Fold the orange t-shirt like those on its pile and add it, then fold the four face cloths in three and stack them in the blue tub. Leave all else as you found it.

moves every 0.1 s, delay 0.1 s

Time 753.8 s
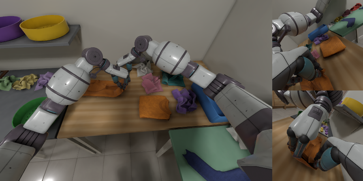C551 R479627392499600500400499506000t522548654i529566655m504557653e596593331 L477627364506600501401506486000t520453654i531436655m506435654e390612277 E486551

R481486502500500499500 L481487500500500497500
R479487503 L477487501501500497500
R475486503501500499500 L475487501501500497500
R472486503501500499500 L471486501500500497500
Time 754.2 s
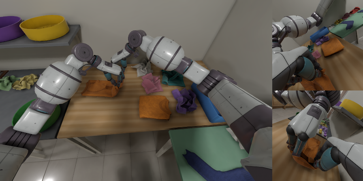C551 R470621393500600500400500506000t522548654i529566655m504557653e588591335 L468621364510600502402510486000t520453654i531436655m506435654e385610274 E486551

R468486503500500499500 L468486501500500496500
R466488503500500499500 L466488501500500496500
R465490502500500499500 L464491501500500496500
R464493503500500498500e467490511 L463493502500500496500
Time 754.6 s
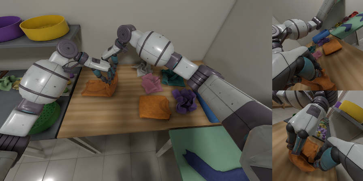C551 R456615394502600500400502506000t522548654i529566655m504557653e575588340 L454616364516599502402516486000t520453654i531436655m506435654e379608270 E486551

R464497503e466490509 L463497502500500496500
R463502503501500499500e466493506 L464503502500500497500
R464505503501500499500 L463507502501500497500
R464510502500500498500 L464511502501500496500
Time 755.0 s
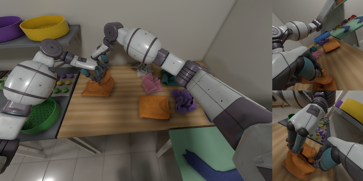C551 R441616395504600500400504506000t522548654i529566655m504557653e560584343 L439617365521598503403521486000t520453654i531436655m506435654e374607265 E486551

R465512502500500498500 L463512502500500496500
R466512502501500498500 L465513502500500497500
R469513501501500498500 L469514502500500497500
R472514501 L472514501501500498500
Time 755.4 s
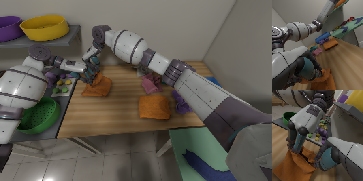C551 R427621396508600499400508506000t522548654i529566655m504557653e544583343 L425622366527596503405527486000t520453654i531436655m506435654e371608260 E486551

R474514501501500499500 L473513501501500498500
R476514501 L476514501
R478514501 L478515502500500499500
R480515501500500499500 L480516502500500499500
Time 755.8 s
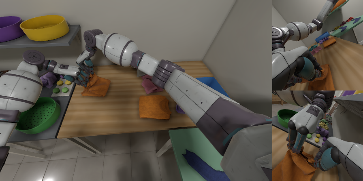C551 R416627397509600500401509506000t522548654i529566655m504557653e533583341 L414628367529595504405530487000t520453654i531436655m506435654e370608258 E486551

R482515501 L482516501500500499500
R483515501 L484515500500500499500e497499497
R486515501 L485514500500500499500
R487513500501500499500 L487513501
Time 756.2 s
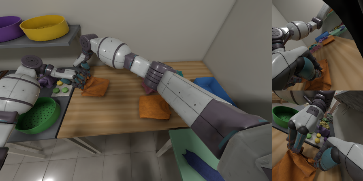C551 R409634397510599499401510506000t522548654i529566655m504557653e524583339 L407634367532595504406532487000t520453654i531436655m506435654e369608257 E486551

R489512501 L488512501500500499500
R489511501 L490512501
R491512501 L490512500
R491511500500500499500e488496498 L491511500500500500500
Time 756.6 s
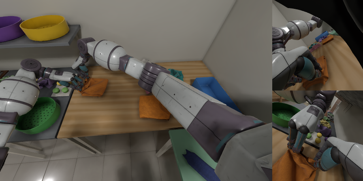C551 R404639397511599500401511506000t522548654i529566655m504557653e518583337 L402639367533594504407533487000t520453654i531436655m506435654e370608258 E486551

R492510500e490493500 L492510500501500499500
R494507501e493494500 L494508501
R497503500
L500500500
